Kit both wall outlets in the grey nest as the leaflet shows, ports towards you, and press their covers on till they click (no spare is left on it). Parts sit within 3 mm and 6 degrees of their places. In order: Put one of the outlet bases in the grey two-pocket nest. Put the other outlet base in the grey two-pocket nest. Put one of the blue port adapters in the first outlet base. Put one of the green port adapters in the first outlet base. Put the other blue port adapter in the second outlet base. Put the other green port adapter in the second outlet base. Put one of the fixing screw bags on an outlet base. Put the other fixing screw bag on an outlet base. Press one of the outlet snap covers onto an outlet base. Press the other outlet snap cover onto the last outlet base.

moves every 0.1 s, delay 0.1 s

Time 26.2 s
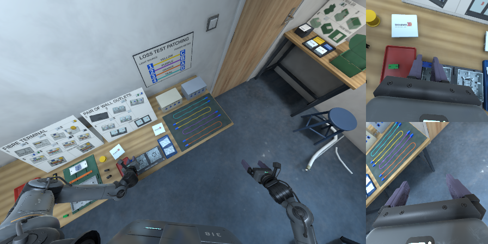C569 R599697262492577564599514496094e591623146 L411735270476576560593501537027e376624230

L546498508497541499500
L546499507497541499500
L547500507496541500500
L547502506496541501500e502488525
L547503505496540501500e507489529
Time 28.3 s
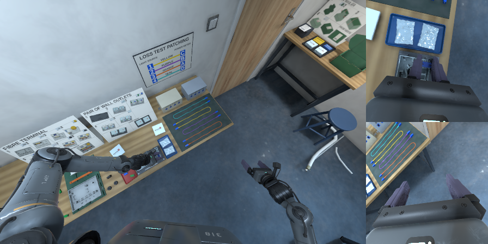C568 R599695266492577564599514496094e591621149 L457737279547584528551500414027e384615258

L501502500500501500500
L501502500
L501502501
hold
L501501500
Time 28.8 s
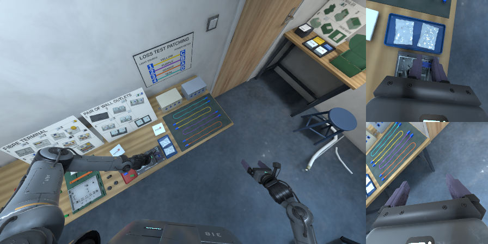C568 R600695266492577564599513495094e591621149 L458738279547584527550500413027e385616258

L500502500
L500502500500500499500
L500501500501500498500
L500501500502500497500
L499502500503500495500
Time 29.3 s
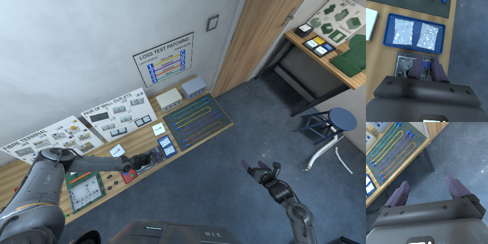C568 R599695266492577564599514495094e591621149 L458739279550582528550500413027e385617257

L499502499503500493500
L499503499504500493500
L499503500505500493500
L499502499503500494500
hold
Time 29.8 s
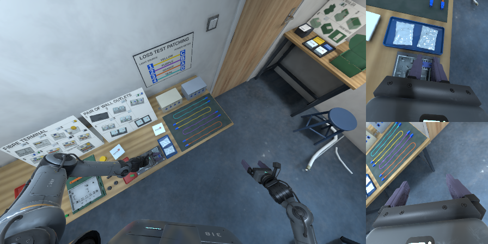C568 R600695266492577564599513495094e591621149 L457741279559573533550499413027e385621253

L500500500
hold
L500500500500500500510
L500500500500500500506
hold
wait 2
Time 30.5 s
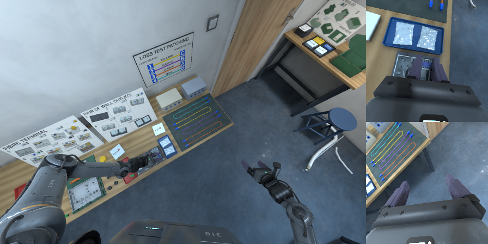C568 R599695266492577564599514496094e591621149 L457741279560573534550499413033e385621253

hold
hold
L500495500
L499487499500499500500
L488482493500492500500
L473481483500483500500
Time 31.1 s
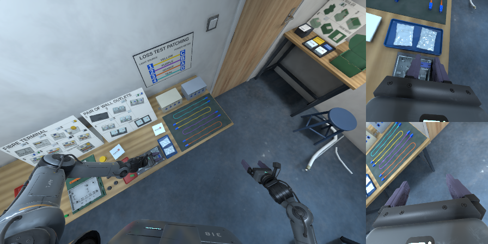C568 R600695266492577564599514496094e591621149 L457737279559573535552499414033e381618252

L461484474500474500500e476494471
L454489471501467500500
L452495470501463500500
L451498468500462500500
L450501468500462500500
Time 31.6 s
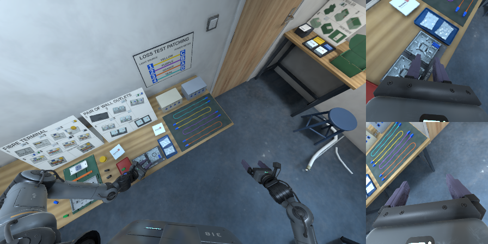C569 R599697262492577564599514496094e591623146 L433733260531573561589499455033e372620229

L449504468501462501500
L454508470501464501500e510518473
L461512473500468500500e512517479
L473513483501476500500
L485511490500485501500
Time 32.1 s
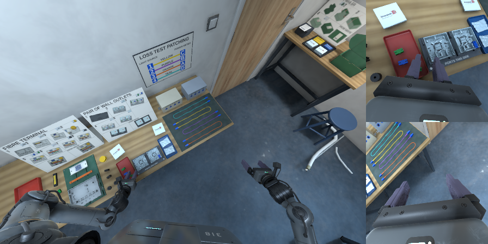C569 R599697263492577564599514496094e591623146 L409736245488573567598500517033e376628216

L494507496500493501500
L498503499500497500500
L500501500
L501500500500500500500
hold
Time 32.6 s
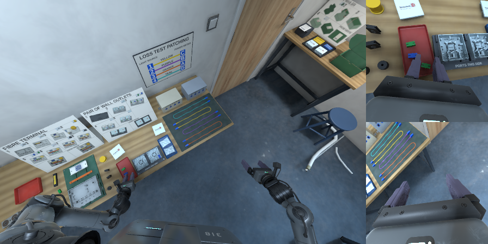C569 R599697262492577564599514496094e591623146 L407739243481573566596500527033e377629215

L500500500
hold
hold
L500508501500502500500
L501515502500504500500
L501515501500503500500
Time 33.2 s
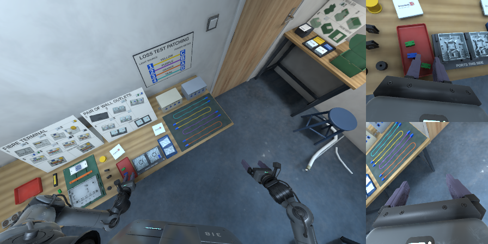C569 R599697262492577564599514496094e591623146 L407742243483573566597500524033e379631215

L501511500
L500506500
L500502500
hold
L500500499500501500482
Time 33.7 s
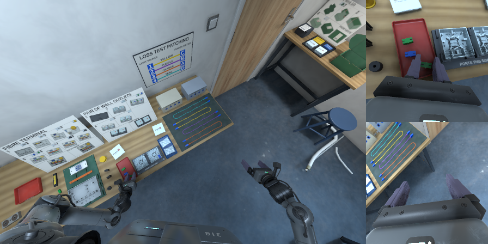C569 R599697262492577564599514496094e591623146 L407745243484573566597500523033e380632214

hold
L500500500500500500500
hold
hold
hold
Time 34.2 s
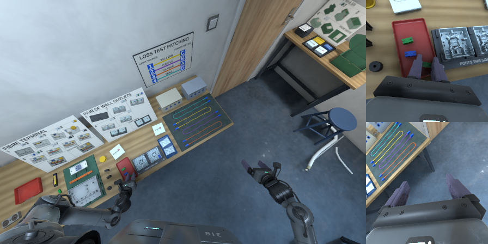C569 R599697262492577564599514496094e591623146 L407745243484573566597500523027e380632214

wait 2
L500493500
L502486502500502500500
L512481510498512500500
L524480518497522500500
L532484524496530500500
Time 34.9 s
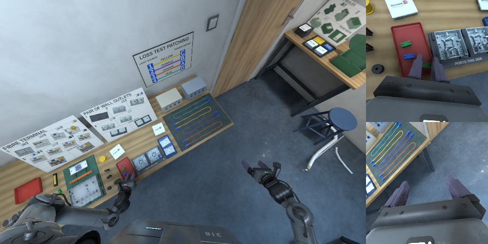C569 R599697262492577564599514496094e591623146 L411739246492574566599501511027e374626219

L536490525495535500500e485475532
L538495525495537500500
L538498526495537501500
L538501524495537502500
L538503523495537503500
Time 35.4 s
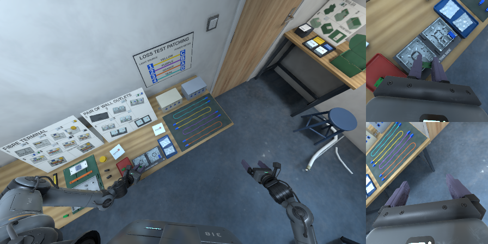C569 R599697262492577564599514496094e591623146 L431735260531580552585501448027e370615235

L532506520496532503500
L524509516497526502500
L514509509498517502500
L507507504499509501500e509501514
L502504501499504500500e505501507
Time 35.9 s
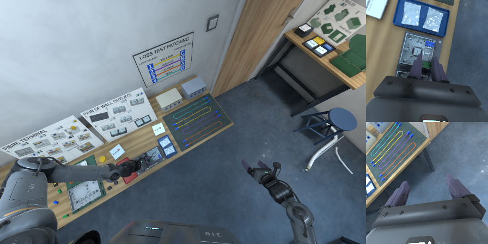C569 R599697263492577564599513496094e591623146 L444739268547584529552500415027e375614248

Le502500502
hold
hold
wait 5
L500501500
L500502500
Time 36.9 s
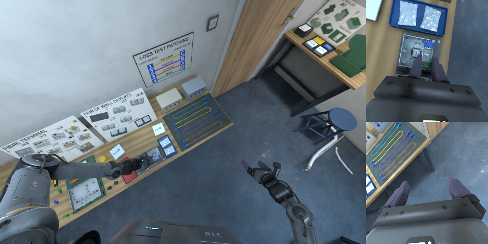C569 R599697262492577564599514496094e591623146 L444739268547584527550500414027e376614248

L500502500
L501502500
L501502500
L501502500
L501501500
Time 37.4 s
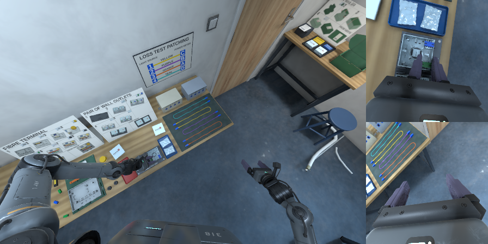C569 R599697262492577564599513496094e591623146 L444741268547584527550500414027e376615248

L501501500
L500502500501500500500
L500502500502500499500
L500502500502500497500
L499501500503500495500
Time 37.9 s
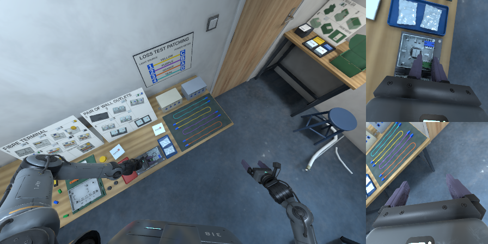C569 R599697262492577564599513496094e591623146 L444741268549583529550500414027e377616247

L499501500504500494500
L499503499504500493500
L499503499504500492500
L499502499503500494500
hold
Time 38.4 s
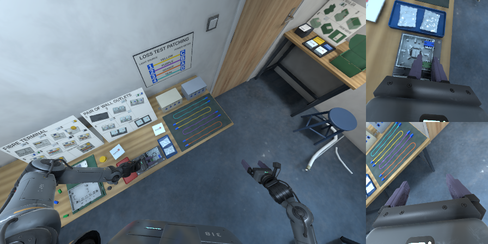C569 R599697262492577564599513496094e591623146 L444743268558574534550500414027e378620243

hold
hold
L500500500500500500510
L500500500500500500506
hold
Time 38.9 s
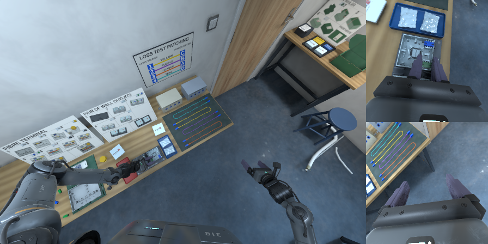C569 R599697262492577564599514496094e591623146 L444743268559573534550500414028e378620243

hold
hold
L500494500
L499487499500499500500
L487482495500491500500
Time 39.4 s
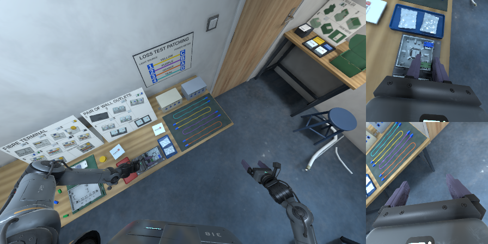C569 R599697263492577564599514496094e591623146 L444740268559573535551500414033e376618243

L474481490500481500500
L465485484500471500500
L461490484500465500500
L460495483500463500500
L458497483501463500500e500511475
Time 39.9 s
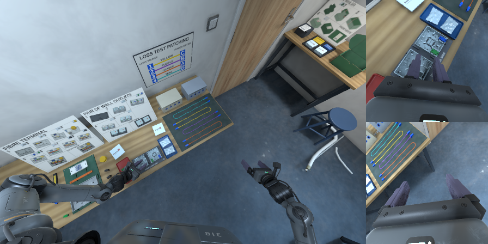C569 R599697262492577564599514496094e591623146 L425733260533574559588500452033e368616229

L458499482501462500500e504513478
L459501481501462500500e506514479
L459504481500462500500
L459507481500462500500
L465510484501466501500
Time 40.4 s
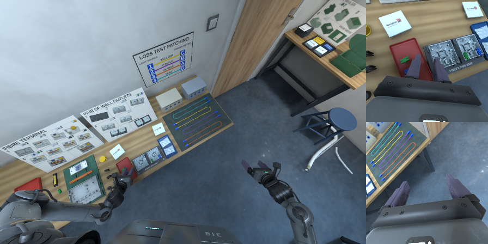C569 R599697262492577564599514496094e591623146 L402734250486573566598500521033e371622218

L472513486500472501500
L483512491500481500500
L492509497500489500500
L498505499500495500500
hold
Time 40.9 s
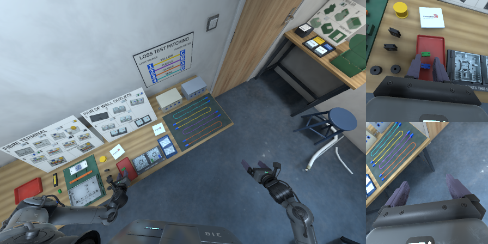C569 R599697262492577564599513496094e591623146 L394739246466573559586500551033e374627214

hold
hold
hold
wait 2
L501508501
L501515501500499500500
